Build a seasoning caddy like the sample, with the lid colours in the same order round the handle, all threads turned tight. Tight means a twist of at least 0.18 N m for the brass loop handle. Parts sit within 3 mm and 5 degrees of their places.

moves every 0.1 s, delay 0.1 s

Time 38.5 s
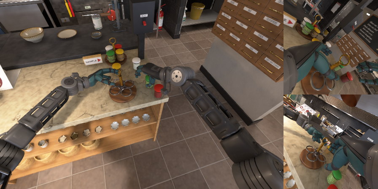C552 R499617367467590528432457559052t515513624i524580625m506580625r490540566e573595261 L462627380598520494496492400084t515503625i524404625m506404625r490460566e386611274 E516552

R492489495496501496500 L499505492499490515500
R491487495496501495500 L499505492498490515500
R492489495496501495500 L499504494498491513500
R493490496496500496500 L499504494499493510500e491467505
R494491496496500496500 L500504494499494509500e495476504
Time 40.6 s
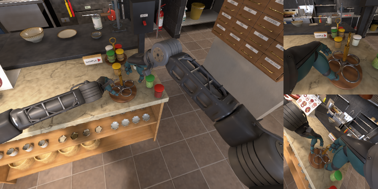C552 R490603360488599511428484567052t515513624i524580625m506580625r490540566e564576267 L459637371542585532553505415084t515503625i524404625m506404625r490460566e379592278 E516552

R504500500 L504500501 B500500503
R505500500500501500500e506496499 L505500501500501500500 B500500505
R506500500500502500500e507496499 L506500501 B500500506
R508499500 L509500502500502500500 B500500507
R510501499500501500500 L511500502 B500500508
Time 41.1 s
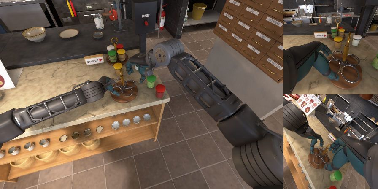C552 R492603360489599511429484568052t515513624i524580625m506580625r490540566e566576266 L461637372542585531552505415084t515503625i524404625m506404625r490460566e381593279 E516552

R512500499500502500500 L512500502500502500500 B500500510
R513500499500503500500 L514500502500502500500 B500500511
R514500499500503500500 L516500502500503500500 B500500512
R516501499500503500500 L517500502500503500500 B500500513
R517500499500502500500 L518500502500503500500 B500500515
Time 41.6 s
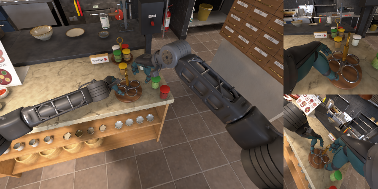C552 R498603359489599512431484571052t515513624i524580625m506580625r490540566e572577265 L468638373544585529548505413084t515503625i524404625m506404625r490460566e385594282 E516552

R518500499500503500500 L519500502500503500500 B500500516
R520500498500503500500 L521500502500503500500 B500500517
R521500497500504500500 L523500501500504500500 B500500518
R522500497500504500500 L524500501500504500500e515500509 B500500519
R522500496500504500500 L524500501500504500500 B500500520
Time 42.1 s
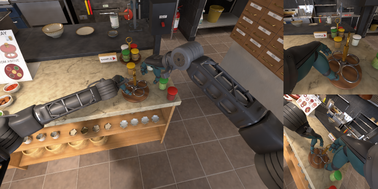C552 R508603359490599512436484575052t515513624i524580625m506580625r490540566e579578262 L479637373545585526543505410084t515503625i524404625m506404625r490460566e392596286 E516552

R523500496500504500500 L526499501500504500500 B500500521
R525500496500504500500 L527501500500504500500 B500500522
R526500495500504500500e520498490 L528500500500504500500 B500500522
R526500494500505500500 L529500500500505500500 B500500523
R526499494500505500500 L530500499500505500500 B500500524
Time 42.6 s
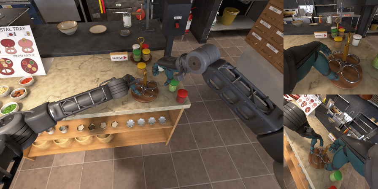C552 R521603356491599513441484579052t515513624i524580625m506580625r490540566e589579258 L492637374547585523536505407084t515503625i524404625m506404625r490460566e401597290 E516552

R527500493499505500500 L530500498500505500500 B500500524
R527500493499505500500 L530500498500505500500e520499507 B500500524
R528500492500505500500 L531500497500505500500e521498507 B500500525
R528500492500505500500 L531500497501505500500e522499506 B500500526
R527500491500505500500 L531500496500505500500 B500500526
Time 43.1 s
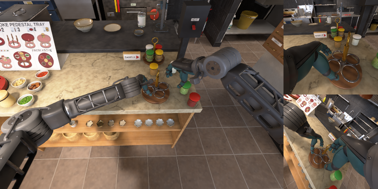C552 R535603353492599514449484585052t515513624i524580625m506580625r490540566e599579252 L509637373549585518527505404084t515503625i524404625m506404625r490460566e412597294 E516552

R527501490500505500500 L531500495500505500500 B500500525
R527500490500505500500 L531500495500505500500 B500500525
R527500489500505500500 L531500495500505500500 B500500525
R527500489500505500500 L531499494500505500500 B500500525
R527500488500505500500e516497482 L531499493500505499500e522498502 B500500525
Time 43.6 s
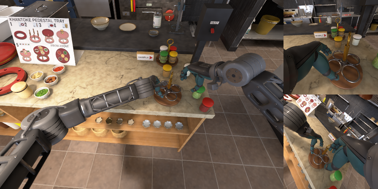C552 R550603348493599515457484589052t515513624i524580625m506580625r490540566e609580243 L525637370550585514518505402084t515503625i524404625m506404625r490460566e424598296 E516552

R526500488500504500500 L530500492500505499500e522497502 B500500525
R525500488500504500500 L529500493500504500500 B500500525
R524500488500505500500 L528501492500504500500 B500500524
R523500487499505500500 L528500492500505500500 B500500524
R523500487499505500500 L527500491500505500500 B500500523
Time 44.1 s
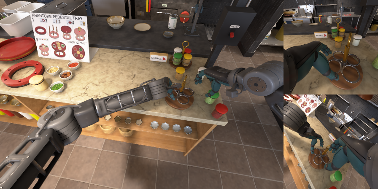C552 R564603342494599515465484592052t515513624i524580625m506580625r490540566e617580234 L541637366552585509510505401084t515503625i524404625m506404625r490460566e436598296 E516552

R522500488500504500500 L526500491501504500500 B500500522
R521500488500504500500 L525500491501504500500 B500500521
R520500487500504500500 L524500491500504500500e519495499 B500500521
R519500488500504500500 L523500491500504500500 B500500520
R518500489500504500500 L521499492500504500500 B500500519
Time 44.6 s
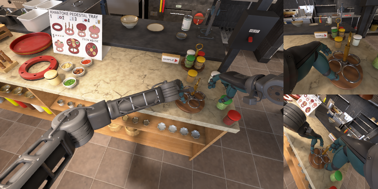C552 R575603335496599515473484595052t515513624i524580625m506580625r490540566e622580225 L555637361552585505501505400084t515503625i524404625m506404625r490460566e446597295 E516552

R517500489500503500500 L520500491500504500500 B500500518
R516500489500503500500 L519500492500503500500 B500500517
R515500489500503500500e507496484 L518501492500503500500 B500500516
R514500490500503500500 L517500492500503500500 B500500514
R512500491500503500500 L515500493500502500500 B500500513
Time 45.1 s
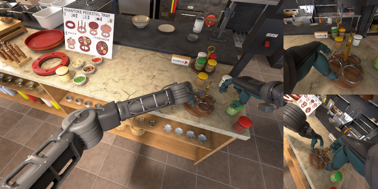C552 R584603329497599516479484596052t515513624i524580625m506580625r490540566e626579217 L565637357552585502495505400084t515503625i524404625m506404625r490460566e455596293 E516552

R510500492 L513500494500502500500 B500500512
R510500493500502500500 L512500494500502500500 B500500511
R509500493500502500500 L510500495500502500500 B500500510
R507500494500502500500 L509500495 B500500508
R506500495 L507500497500501500500 B500500507
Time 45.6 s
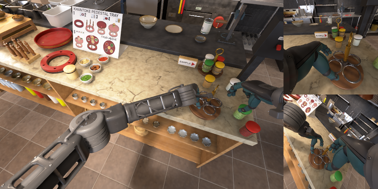C552 R590603325497599516483484597052t515513624i524580625m506580625r490540566e628578211 L572637353552585500491505401084t515503625i524404625m506404625r490460566e461596291 E516552

R505500497500501500500 L506500497500501500500 B500500506
R503500497 L505499497500501500500 B500500504
R502500498 B500500502
L501500500
hold
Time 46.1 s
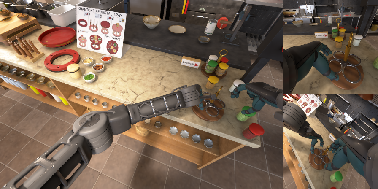C552 R592603323497599516484484597052t515513624i524580625m506580625r490540566e629578208 L575637352552585499489505401084t515503625i524404625m506404625r490460566e463595290 E516552

hold
hold
E496500
E477500
E446500
E412500
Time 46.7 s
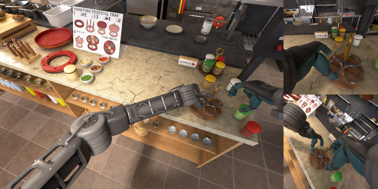C552 R588603327497599516480484597052t515513624i524580625m506580625r490540566e630578214 L570637355552585501494505400084t515503625i524404625m506404625r490460566e461595289 E513552

E382500
E364500
E360500
E370500
E394500
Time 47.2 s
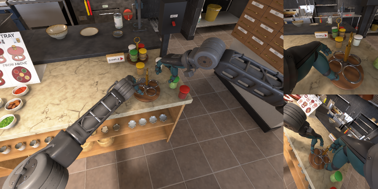C552 R514603361488599511427484566052t515513624i524580625m506580625r490540566e615578295 L483637373541585532554505416084t515503625i524404625m506404625r490460566e434595255 E477552

E429500
hold
hold
hold
hold
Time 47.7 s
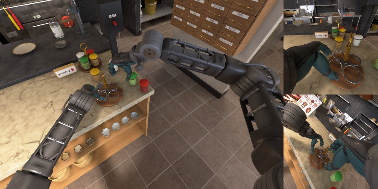C552 R474603360485599507410484540052t515513624i524580625m506580625r490540566e590578328 L440637361529585543577505437084t515503625i524404625m506404625r490460566e431595234 E459552

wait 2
R499500500
R495500503 L500502500
R490500506499500499500 L501505500e500498501
R479501512499500498500 L501507500e499496501
R469502517499500497500 L501507501500501500500e500496501
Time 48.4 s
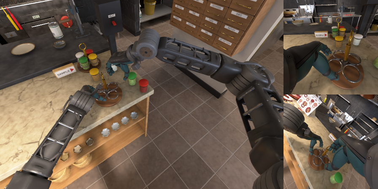C552 R470603361486599506410485540052t515513624i524580625m506580625r490540566e587578329 L440639361529585543578505437084t515503625i524404625m506404625r490460566e431595233 E459552

R461502521499500496500 L501507501e501498501
R458502524498501495500 L501507500e501499502
R461503523497501494500 L501508500e501499501
R466502520497501494500 L501508500e501497501
R476502514498500495500 L501507500500501500500
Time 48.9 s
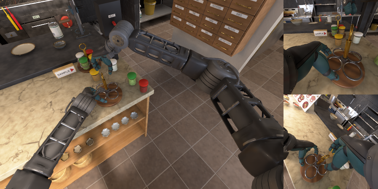C552 R451605372495600501409495541052t515513624i524580625m506580625r490540566e561578332 L441643361530585543577505436084t515503625i524404625m506404625r490460566e431594234 E459552

R486503508499500496500 L501505500
R495503504 L502503500
hold
hold
hold
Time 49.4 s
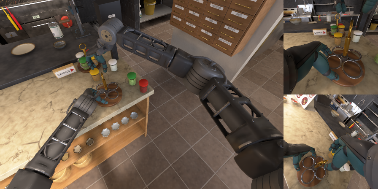C552 R446606375500600500409500541052t515513624i524580625m506580625r490540566e549576330 L441645361530585543576505436084t515503625i524404625m506404625r490460566e431594234 E459552

R499504500 L499504500
R499510500 L498507500
R500516499 L499509500
R500519499 L500508499
R500517500 L501508498
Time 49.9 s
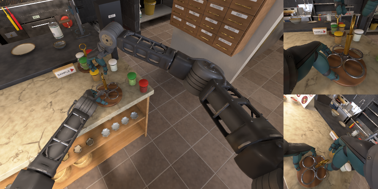C552 R445611375500600500409500541052t515513624i524580625m506580625r490540566e549577330 L441648361530585543576505436084t515503625i524404625m506404625r490460566e432595234 E459552

R500512499 L500507498
R497506494 L500506498
R493502488 L501508498
R488500487 L501508498t498499500
R486501491
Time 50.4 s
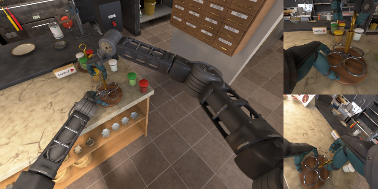C552 R443615372500600500409500541052t514513624i524580625m506580625r490540566e549580330 L441649360530585543576505436084t517504624i524404625m507404625r490460566e432596234 E459552

R483500496 Lt497499500m498499501
R483500502 Lt496498500
R485500508t503503500
R489500513t502504500
R495500516t501505500 L501508498t495498500
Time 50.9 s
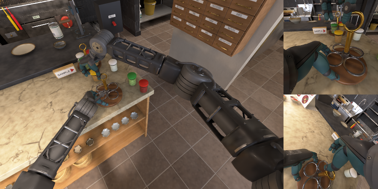C552 R435615373500600500409500541055t516511624i524580625m506580625r490540566e540579328 L441649360530585543576505436084t517503624i524404625m507404625r490460566e432596234 E459552

R501500517 Lm498500501
R508501516
R513501513t498502500 Lt494498500m497500501
R517501508t497501500
R518501502t496499500
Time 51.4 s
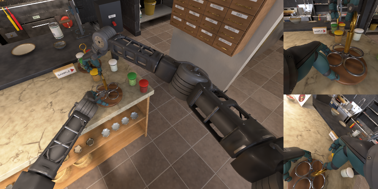C552 R438615381500600500409500541048t518517624i524580625m506580625r490540566e537578326 L441649361530585543576506436084t516503624i524404625m507404625r490460566e432597234 E459552

R518502495t496497500e525501507 Lt494498500m498499500
R516502490t497495500 Lm498499500
R512502485t499494500 Lt494497500
R507501482t500493500
R500501481t501494500
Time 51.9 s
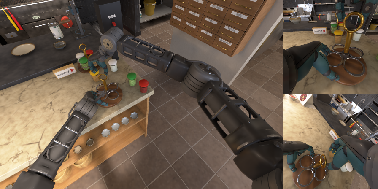C552 R445615377500600500409500541049t513516624i524580625m506580625r490540566e547579329 L441649361530585543576505436084t515503624i524404625m506404625r490460566e432597233 E459552

R494501482t502494500
R489501485t503496500
R485501489t504498500
R483500496t505500500
R482500501t505502500
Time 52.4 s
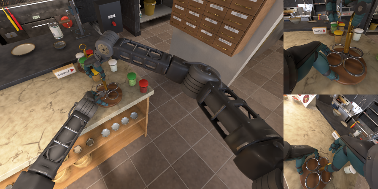C552 R440615371500600500409500541057t513508624i524580625m506580625r490540566e547580329 L441649361531585543576505436084t515503624i524404625m506403625r490460566e432596234 E459552

R485500508t504504501 Lt494498499
R489501512t502506501
R495501516
R500501517t499506500 Lm499501501
R507500516t497505500 Lt493497500
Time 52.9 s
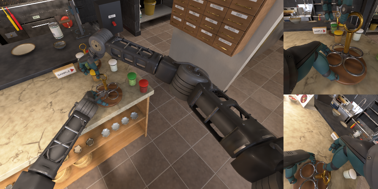C552 R434615376500600500409500541054t519511625i524580625m506580625r490540566e537579326 L441649361530585543576505436084t515503624i524404625m506403625r490460566e432597234 E459552

R512500513t496504499
R517501508
R518502502t495500499 Lt493497501
R518502496t496497500
R516502490t497495500
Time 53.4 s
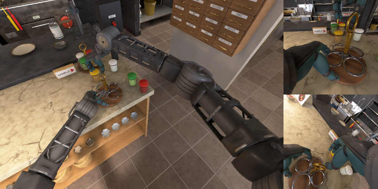C552 R441615381500600500409500541046t515519624i524580625m506580625r490540566e540579327 L441649361530585543577505436084t515503624i524404625m506404625r490460566e432597234 E459552

R512502485t499494501e521500506
R507501482t500493501
R501501481t501493501
R495502481t502494500
R489502485t504496500 Lt493497499
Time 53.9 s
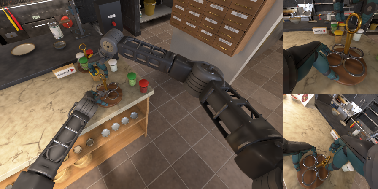C552 R445615374500600500409500541052t511513624i524580625m506580625r490540566e550579330 L441649361530585543577505436084t515503625i524404625m506404625r490460566e432596233 E459552

R485501489 Lt496499500m499501500
R483500495t505500500 Lt499496501i500503501m500503500r500500499
R483500501t504502500 Lt500492501i500504501m500505500r500500497
R485500508t503504500 Lt499493501m500504500
R489501513t502506500 Lt499490501i499503500m499505500r500500497
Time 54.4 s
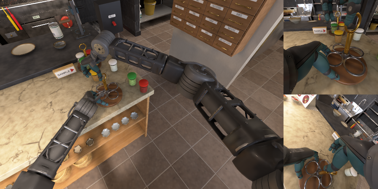C552 R437615371500600500409500541058t516508624i524580625m506580625r490540566e543579328 L441649360531585543576505436082t517502625i524407626m508404625r490460564e432596234 E459552

R495501516t501507500 Lr500500497
R500500517t500507500 Lt497493501
R506500516t498506500 Lt497496500i500499500m499503500r500500497
R512500514t497504500 Lt497498500i501497500m499502501r500499497
R517502509t496502500 Lt496500500r500499498
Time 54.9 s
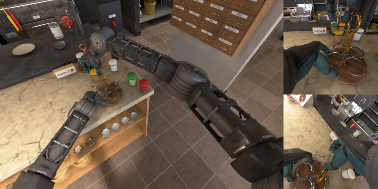C552 R436615379500600500409500541050t519515624i524580625m506580625r490540566e536578326 L441649360531585543576505435076t519498626i523409626m508405625r490460560e432596234 E459552

R518502503t495500500 Lt496501500i500497500m498500501r500499500
R518502496t496497500 Lt496502499r500500502
R517501490t497495500 Lr500500503
R513502485t498494500 Lt496500499m499500500
R508502483t500493500 Lt497500500
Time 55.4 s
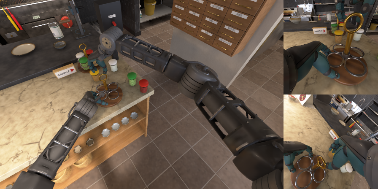C552 R444615379500600500409500541047t513518624i524580625m506580625r490540566e545580329 L441649360530585543576506436079t518499625i523405626m507406625r490459561e432597233 E459552

R501501481t501493500e511500502 Lt497501500m499499500
R495501482e503497501 Lr500501501
R489501485t503496500 Lr500501502
R485500489t504498501 Lt496502500
R483501495t505500501
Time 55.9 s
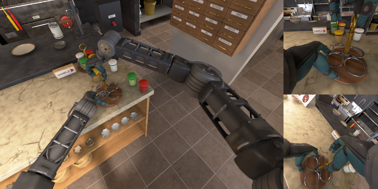C552 R442615371500600500409500541055t512510624i524580625m506580625r490540566e549580330 L441649360530585543576505436079t519499625i523405626m508405625r490460563e432597233 E459552

R483501501t505502501 Li500499499r500500501
R486501507t504504500
R489501511t502506500 Lr500500501
R494501515t500506500
R499500517t499506500 Lt496503499
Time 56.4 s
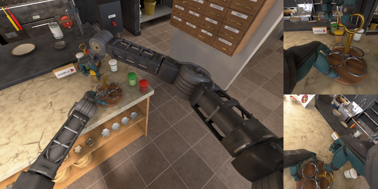C552 R435616374500600500409500541056t518510625i524580625m506580625r490540566e539579327 L441649360531585543576505436079t519499625i523404625m508405625r490460564e432596234 E459552

R506500516t498506500
R512501514
R516502508500495500500t496502499
R517501501500490500500t495501499
R517501493500487500500t496498499
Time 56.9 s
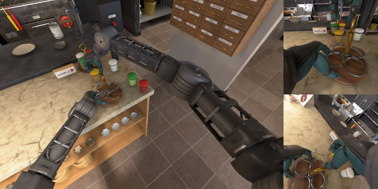C552 R439615381500600500407500537047t517519624i524580625m506580625r490540566e538578327 L441649361530585543576505436079t519499625i523404625m508406625r490460564e432597234 E459552

R516502487500486500500t497495500 Lr500500501
R512502482500485500500t499493500
R507501478500485500500t500493501
R501501476500485500500t501493501
R497501478500486499500t502494501
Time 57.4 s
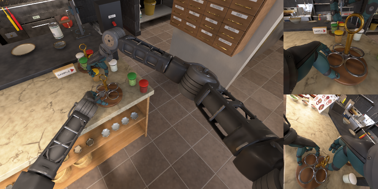C552 R444615373500600500401499511051t512515624i524580625m506580625r490540566e546582329 L441649360530585543576505436079t519500625i523404625m508406625r490460565e432597233 E459552

R496501486499491500500t504497500
R498501494499497500500t505499500
Rt505501500
Rt504503500
hold
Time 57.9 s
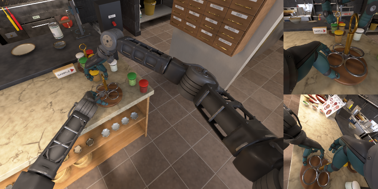C552 R443616369500600500400500501056t514509624i524580625m506580625r490540566e545582328 L441649360530585543576505436079t519499625i523404625m508405625r490460565e432597233 E459552

Rt502505500
R501501499t500501500i500488500m500488500 L502510497
R504501501 L503513496
R506501504t499500500i500488500m500488500e504495502 L503514496
R506501505t499503500i500498500m500498500e503496501 L503514496
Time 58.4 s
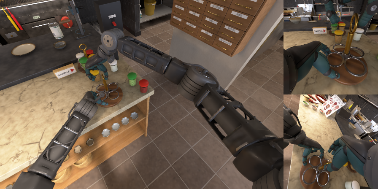C552 R444616369500600500400500501045t516510624i524570625m506570625r490540566e545583328 L441649360531585543576505436079t519499625i523404625m508405625r490460565e432597233 E459552

R506501504t500515499i499497499m500497498r500500499
R504502501t500506500i500496500m500495500r500500501
R504502500t500513500m500495500r500500501 L504514496
R504501499t500511501r500500501
R504501499t500512500i500497500m500498500
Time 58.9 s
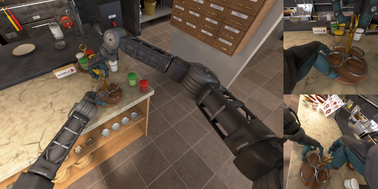C552 R446616372500600500400500501027t515522624i524564625m506564625r490540567e547582329 L441649360531585543576505435079t520499625i523404625m508405624r490460565e432597233 E459552

R504501499t501509498i499494499m500494498r500500499
R504502499t502523492i498486496m500487495r500500497
R504502498t503529487i497482494m499482492
R503501498500502500500t502521491i498488496m499488495r500500497
R501499498500505500500t501510496i500496499m500495499r500500497
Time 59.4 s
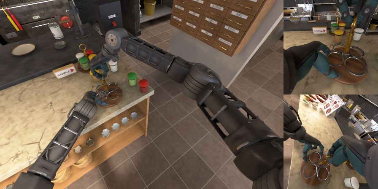C552 R448617372500600500400500501000t516541620i522550622m505550620r490540564e548582329 L441649360531585543576505436079t520498625i523404625m508404624r490460565e431597233 E459552

R500498499500511500500t501500501i501501501m501501502
R500498499500518500500t500493502i501504502m501504503r500500497 L503514497
R499499498500525500500t500492502r500500497
R499500498500529500500t500496502i500501502m500501502r500501497
R500501499500531500500t500498501i500500501r500501499
